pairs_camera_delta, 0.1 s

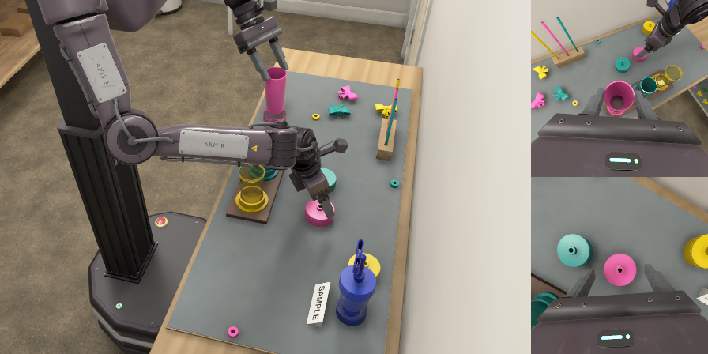R 132 50 1289, 32 59 74, 34 66 -67, 91. L 23 -266 1345, 44 87 21, -73 48 -49, 54. Base. Camera 1823, 1 -71 -71

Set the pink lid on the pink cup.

R: position x=+0 y=+1 z=-1 | L: position x=-1 y=+1 z=+0 grip=-9 | base forward=+0 left=+0 turn_left=+0.0
